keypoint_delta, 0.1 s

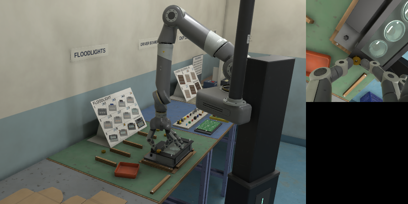R 62 718 1460, 0 100 0, 100 0 8, 16, tips 0 -21 176, 30 124 157, 0 19 178, -30 119 162. Base. Camera 830, 1 31 95, 100 -4 0

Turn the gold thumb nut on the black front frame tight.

R499500501510500486491500515t500500500i500500500m500500500r500503497 B500500500
